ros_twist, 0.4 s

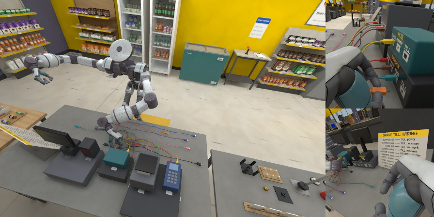R 564 -558 307, -21 73 -65, 96 27 0, 10, tips 24 36 133, 26 80 135, 9 54 92. L 916 251 37, 60 21 -77, 14 -98 -16, 0, tips 22 -44 133, 27 -71 136, 9 -56 79. Base. Camera 1386 665 1013, -74 -10 -67, -21 97 9

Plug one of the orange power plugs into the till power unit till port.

right_twist: {linear: {x: 0.000, y: 0.000, z: 0.000}, angular: {x: 0.00, y: 0.00, z: 0.00}}
right_gripper: {position: 0.010}
right_thumb: {thumb_x: 0.000, thumb_y: 0.000, thumb_z: 0.000}
right_index: {index_x: 0.000, index_y: 0.000, index_z: 0.000}
right_middle: {middle_x: 0.000, middle_y: 0.000, middle_z: 0.000}
left_twist: {linear: {x: 0.041, y: 0.013, z: -0.021}, angular: {x: 0.14, y: 0.03, z: 0.00}}
left_gripper: {position: 0.000}
left_thumb: {thumb_x: 0.000, thumb_y: 0.000, thumb_z: 0.000}
left_index: {index_x: 0.000, index_y: 0.000, index_z: 0.000}
left_middle: {middle_x: 0.000, middle_y: 0.000, middle_z: 0.000}
cmd_vel: {linear: {x: 0.000, y: 0.000}, angular: {z: 0.000}}
